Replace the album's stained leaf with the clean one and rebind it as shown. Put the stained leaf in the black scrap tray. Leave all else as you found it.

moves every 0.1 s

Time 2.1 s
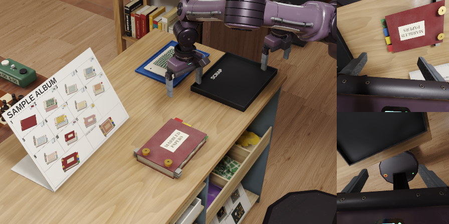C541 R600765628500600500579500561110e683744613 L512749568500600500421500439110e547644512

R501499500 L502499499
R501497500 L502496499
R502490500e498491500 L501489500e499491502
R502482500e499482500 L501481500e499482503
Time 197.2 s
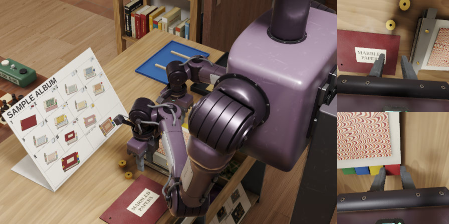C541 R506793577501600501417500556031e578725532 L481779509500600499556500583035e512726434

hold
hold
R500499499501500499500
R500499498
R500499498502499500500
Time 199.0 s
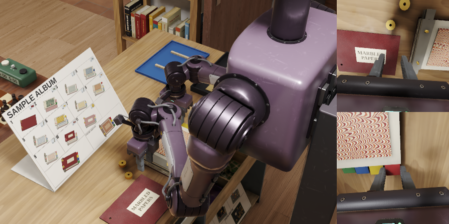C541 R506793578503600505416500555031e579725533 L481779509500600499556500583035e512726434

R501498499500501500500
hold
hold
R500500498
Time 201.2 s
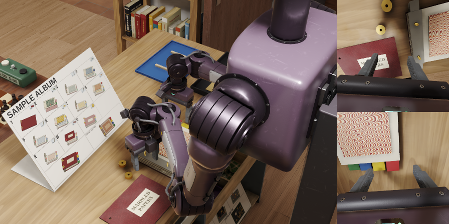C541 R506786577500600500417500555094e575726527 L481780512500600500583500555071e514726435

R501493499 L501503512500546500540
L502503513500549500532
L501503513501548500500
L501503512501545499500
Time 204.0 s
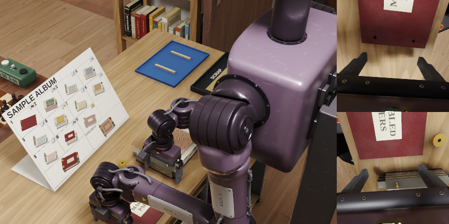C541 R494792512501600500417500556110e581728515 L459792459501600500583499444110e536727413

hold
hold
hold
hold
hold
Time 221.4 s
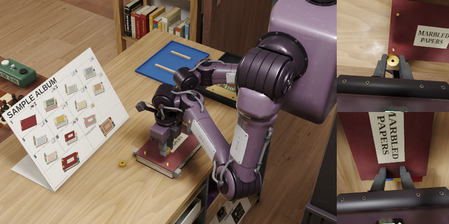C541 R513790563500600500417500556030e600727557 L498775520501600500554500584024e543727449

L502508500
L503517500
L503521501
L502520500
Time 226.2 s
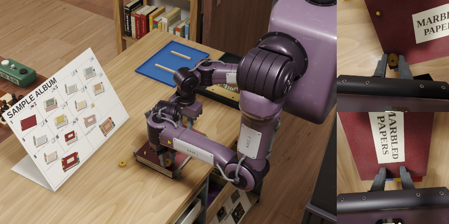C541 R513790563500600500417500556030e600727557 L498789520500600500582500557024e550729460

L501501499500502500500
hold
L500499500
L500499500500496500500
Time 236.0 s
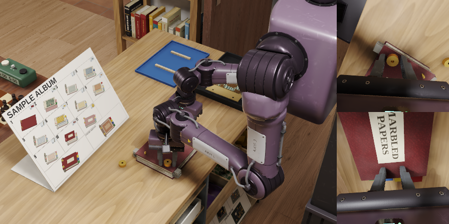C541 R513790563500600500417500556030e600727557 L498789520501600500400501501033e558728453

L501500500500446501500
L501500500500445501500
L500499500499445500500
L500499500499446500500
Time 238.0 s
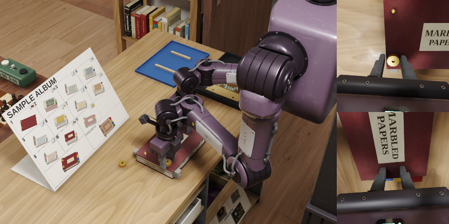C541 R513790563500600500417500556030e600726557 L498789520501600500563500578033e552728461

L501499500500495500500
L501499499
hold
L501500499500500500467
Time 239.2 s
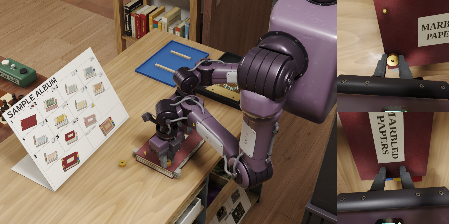C541 R513790563500600500417500556030e600726557 L498789520501600500580500560023e552728460

L500499500500554500500
L500499499500555500500
L501499499501555500500
L501499500501554500500
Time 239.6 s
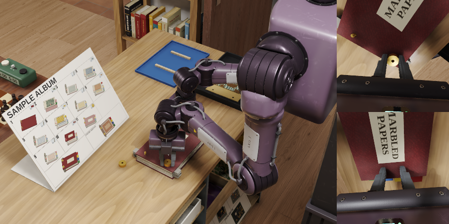C541 R513790563500600500417500556030e600726557 L498789520500600500598500481023e555728455

L501499500500554499500
L501499500500555499500
L501499500500555500500
L501499500500554500500
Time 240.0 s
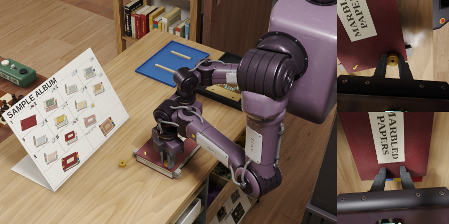C541 R513790563500600500417500556030e600726557 L498789520500600500552500414023e556728453

L501499500500554499500
L501499500500554499500
L501499500500554500500
L501499500500554500500
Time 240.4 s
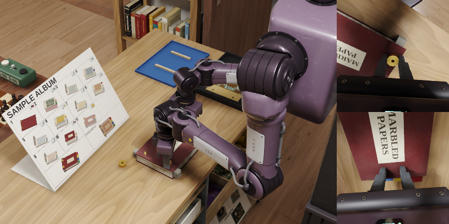C541 R513790563500600500417500556030e600726557 L498789520500600500472500404023e557728452

L500499500500555499500
L501499500500555499500
L501499500501554500500
L501499500501554500500
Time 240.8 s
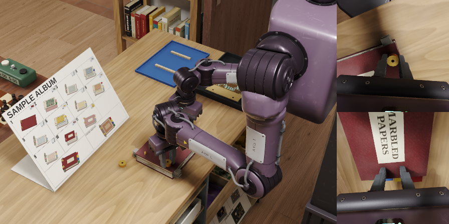C541 R513790563500600500417500556030e600726557 L498790520500600500410500457023e557728453

L501499500501554500500
L501499500500554500500e492501510
L501499500500555499500
L500499500500555499500
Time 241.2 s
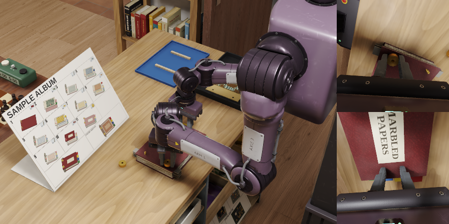C541 R513790563500600500417500556030e600727557 L498790520500600499407500538023e554728456

L500499500500554500500
L500499500500554500500
L501499500500554499500e491500508
L501499500500554499500e497500505
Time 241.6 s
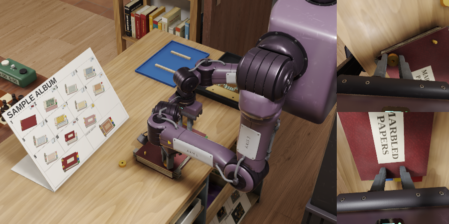C541 R513790563500600500417500556030e600727557 L498790520500600499466501594023e550728458

L501499500500555499500e500500503
L501499500500555499500e500501504
L501499499500555499500e499501504
L501499499500554499500e500501504
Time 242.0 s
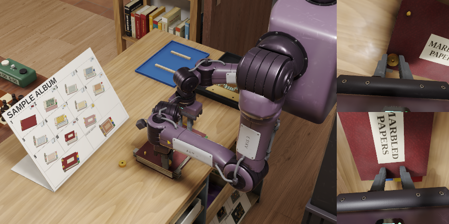C541 R513790563500600500417500556030e600727557 L498790520500600499547500588023e549728458

L501499500500554499500e501500503
L501499500500542499510
L501499500500521500500e500501503
hold
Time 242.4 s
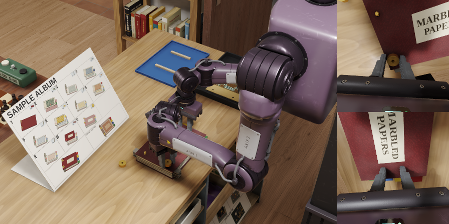C541 R513790563500600500417500556030e600727557 L498790520500600499583501556029e549728458

hold
L501500500500487499500
L500500499500465500500
L501499500500450500500
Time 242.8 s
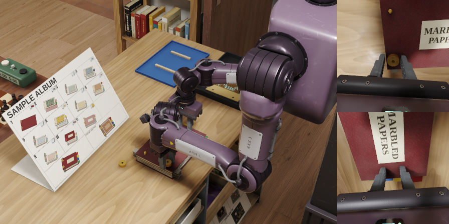C541 R513790563500600500417500556030e600727557 L498790520501600499567500574033e551728458

L501499500500446500500
L501499500500445501500
L501500500500446501500
L501500500500446501500
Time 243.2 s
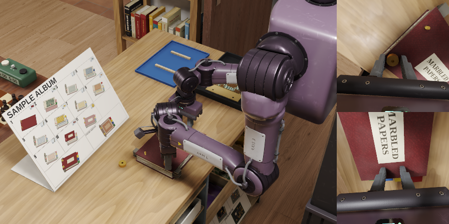C541 R513790563500600500417500556030e600727557 L498790520501600500480500598033e555728455

L501500499499446500500
L501499499499446500500
L501499500500446501500
L501500500500446501500
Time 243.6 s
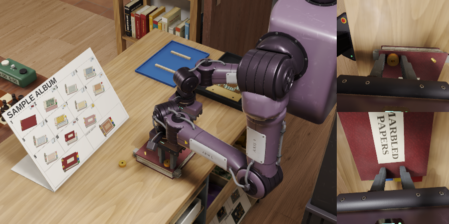C541 R513790563500600500417500556030e600727557 L498790520500600500414500551033e557728453

L500500500500446500500
L500499500500445500500
L501499500499445500500
L501499500499446500500
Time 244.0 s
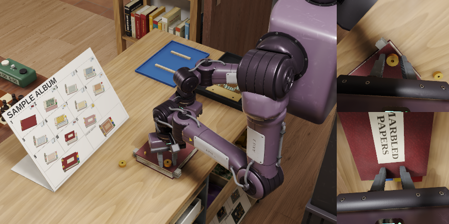C541 R513790563500600500417500556030e600727557 L498790520501600500405501470033e558728452

L501499500500446500500
L501500500500446501500
L501500500499446500500
L500499499499446500500
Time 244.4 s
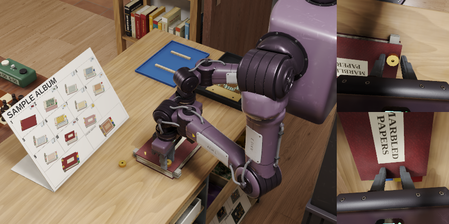C541 R513790563500600500417500556030e600727557 L498789520501600500458500409033e556728453

L501499500500446500500
L501500500500446500500
L501500500499446500500
L501499500499446500500e490500513
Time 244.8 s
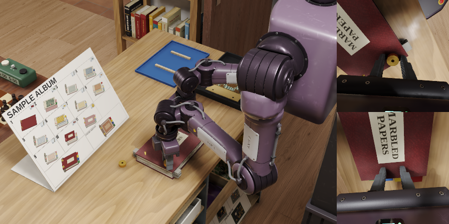C541 R513790563500600500417500556030e600727557 L498790520501600500529500404033e555728456

L501499500499446501500
L501500500499445500500
L500500499500446500500e497500508
L501499500500446500500e499500503
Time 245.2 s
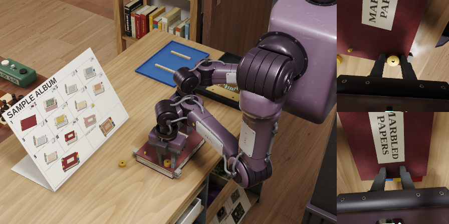C541 R513790563500600500417500556030e600727557 L498790520501600500594499467033e552728461

L501499499499446500500e498500501
L500499499499446500500e499499501
L501500500500445501500e500500501
L501500500500445501500e500501501
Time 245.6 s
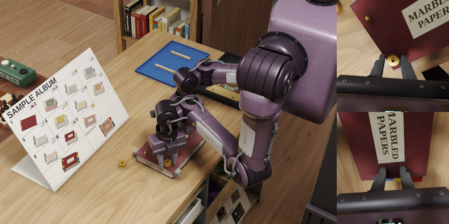C541 R513790563500600500417500556030e600727557 L498790520500600500588500548033e552728461

L501499500500445500500e499500502
L500499500500458500500
L501499500500480500500e499499502
hold
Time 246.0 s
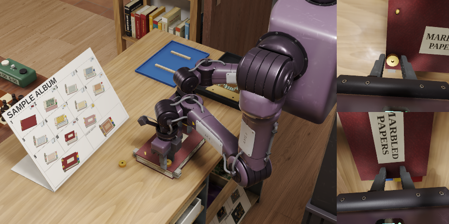C541 R513790563500600500417500556030e600727557 L498789520501600500555500583033e552728462

hold
hold
L501500500500500500497
hold
hold
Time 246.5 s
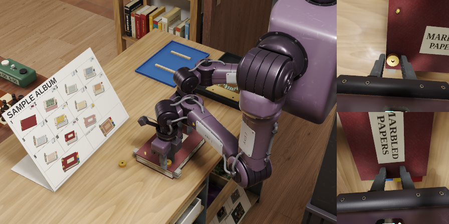C541 R513790563500600500417500556030e600727557 L498790520501600500555500583033e552728461

hold
hold
L500499499500500500497
hold
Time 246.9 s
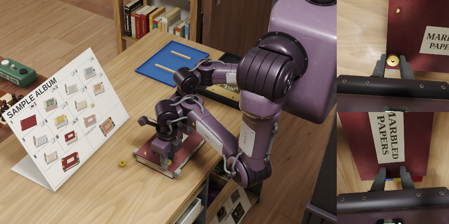C541 R513790563500600500417500556030e600727557 L498790520501600500555500583027e552728461

L501499500500500500497
hold
L501499500500500500497
L501499500500513500500
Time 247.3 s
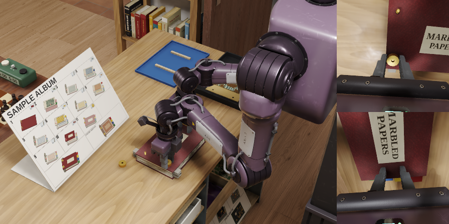C541 R513790563500600500417500556030e600727557 L498790520501600500555500583025e552728461

L501500500500535500500
L501500500500549500500
L500499500501554500500
L500499500501555500500
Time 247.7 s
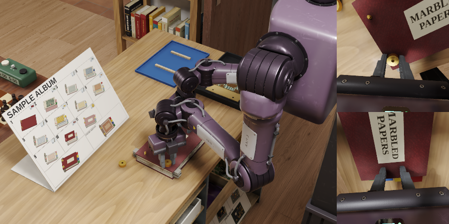C541 R513790563500600500417500556030e600727557 L498790520501600499591499542025e553728457

L501499500500555500500
L501499500500554500500
L501499500501554500500
L501499500501555500500
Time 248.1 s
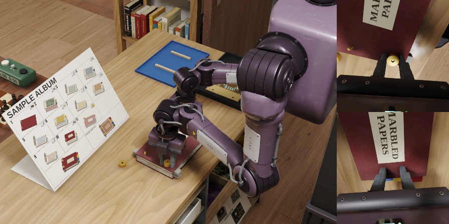C541 R513790563500600500417500556030e600727557 L498790520501600500587499451025e556728454

L501499500500554500500
L501499500500554500500
L501499500501554500500
L500499500501554500500
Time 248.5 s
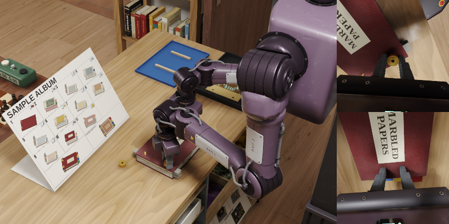C541 R513790563500600500417500556030e600727557 L498790520501600500523500403025e557728452

L500499500500554500500
L500499500500555500500
L500500500500555500500
L500500500501554500500
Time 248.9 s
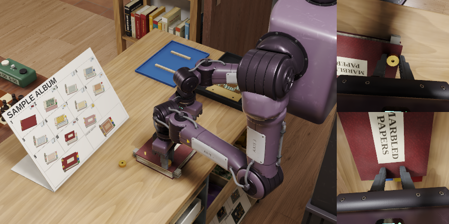C541 R513790563500600500417500556030e600727557 L498790520501600500452500412025e557728453

L500499500501554500500
L501499500500554500500
L501499500500554500500
L501499500500555500500
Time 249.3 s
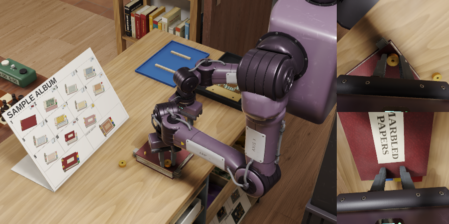C541 R513790563500600500417500556030e600727557 L498790520501600500403501476025e556728455

L501499500500555500500e488501509
L501499500501554500500
L500500500501554500500
L500500500500554500500
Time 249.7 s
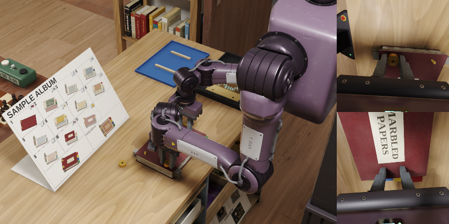C541 R513790563500600500417500556030e600727557 L498790520501600500424501565025e552728458

L500499500500554500500e490500505
L500499500500555500500e495500501
L500499500501555500500e498501500
L501499500501554500500e499501499
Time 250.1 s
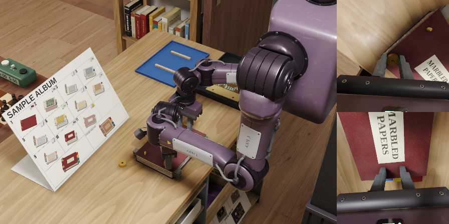C541 R513790563500600500417500556030e600726557 L498790520501600500496500600025e550728459

L501499500501554500500e498501500
L501499500500555500500e498501501
L501499500500555500500e499501500
L501500499501542500500
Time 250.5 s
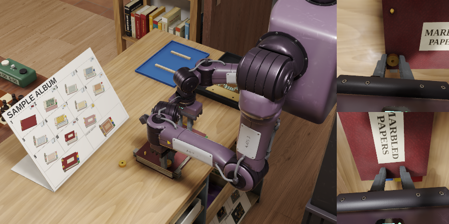C541 R513790563500600500417500556030e600727557 L498790520501600499571500570025e550728459

L501500499501520500500e499500500
L500500500500506500497
hold
hold
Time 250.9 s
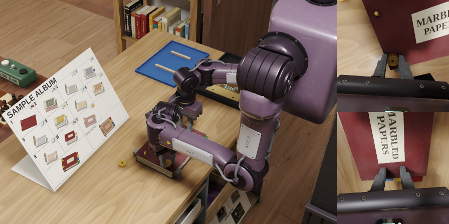C541 R513790563500600500417500556030e600727557 L498790520501600500583500556024e549728459

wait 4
L501500500500499500512
hold
hold
hold
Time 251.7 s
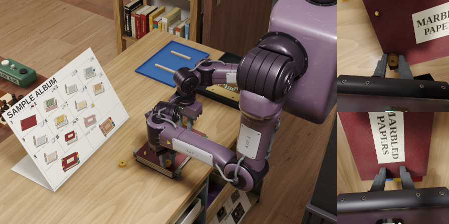C541 R513790563500600500417500556030e600727557 L498790520501600500582500557026e550728459

hold
L500499499
L500494500
L500486501500499500500e515500512
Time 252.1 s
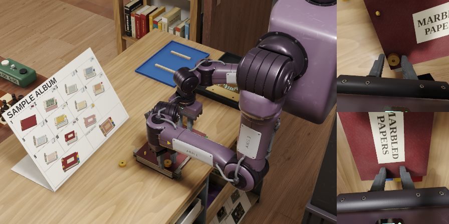C541 R513790563500600500417500556030e600727557 L498789520501600500582500557036e550728460

L497483502500491500500
L490487502500479501500
L482493504500466501500
L477498505500455500500
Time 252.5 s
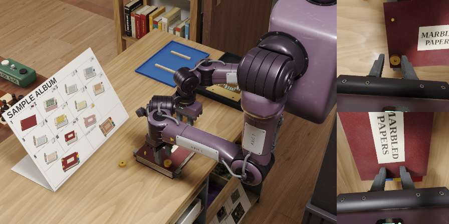C541 R513790563500600500417500556030e600727557 L494784521500600500562500579036e553728464

L474501506500448500500
L473501506499446500500
L472501506499446501500
L472501507500446501500
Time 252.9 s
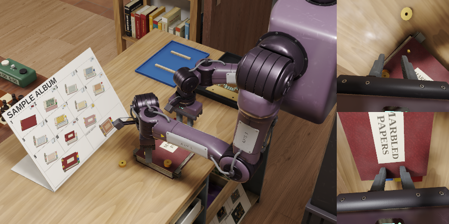C541 R513790563500600500417500556030e600727557 L481784524501600499485501599036e546728466

L474501506500446501500
L477501505500446501500
L482502504499446501500
L487502503499446501500
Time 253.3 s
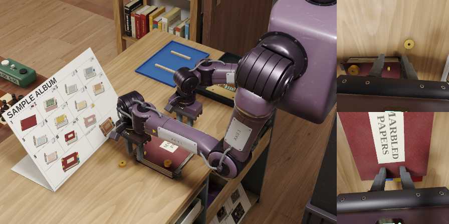C541 R513790563500600500417500556030e600727557 L471785526501600500417501556036e539727469

L491502502500445501500
L494502501500445501500
L496502502500446500500
L495502502500446500500
